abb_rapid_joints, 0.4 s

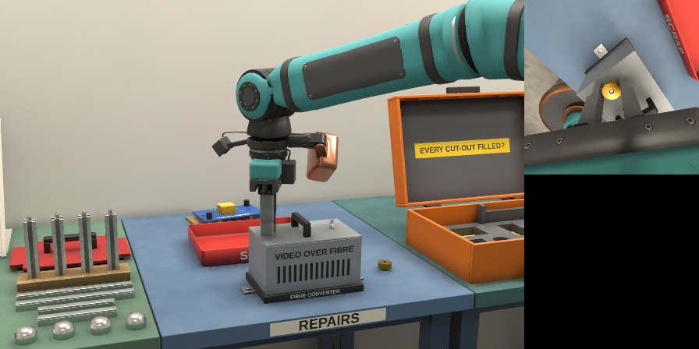R joints -18 -3 108 0 75 143, 589 171 116, 0 0 -100, 82 -58 0, 24. Camera -357 670 454, 87 -45 -23, -46 -89 0
MoveAbsJ [-17.9,-3.2,107.9,-0.1,75.3,143.4], vmax, fine, tool0;
g_MoveTo 24.5;

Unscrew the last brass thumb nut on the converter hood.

MoveAbsJ [-17.8,-3.3,107.8,-0.2,75.4,84.1], vmax, fine, tool0;
g_MoveTo 0.0;
